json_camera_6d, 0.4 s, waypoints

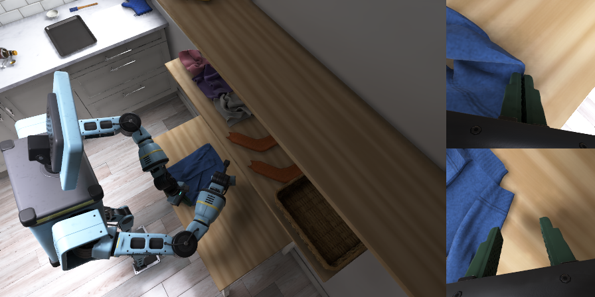R 15 163 1455, 13 11 99, 99 -2 -12, 46. L -172 281 1467, 50 62 61, -43 79 -44, 2. Base. Camera 2236, -1 -50 -87
{"right": {"position": [0.015, 0.163, 1.455], "rotation": [-0.007, -0.993, 0.114, 0.992, -0.021, -0.124], "gripper": 0.046}, "left": {"position": [-0.172, 0.281, 1.467], "rotation": [0.749, 0.044, -0.661, -0.434, 0.787, -0.439], "gripper": 0.002}, "base": [0.000, 0.000, 0.000]}

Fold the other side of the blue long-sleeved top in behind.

{"right": {"position": [0.011, 0.140, 1.480], "rotation": [0.252, -0.967, 0.026, 0.944, 0.240, -0.224], "gripper": 0.038}, "left": {"position": [-0.172, 0.281, 1.467], "rotation": [0.749, 0.044, -0.662, -0.435, 0.786, -0.440], "gripper": 0.002}, "base": [0.000, 0.000, 0.000]}
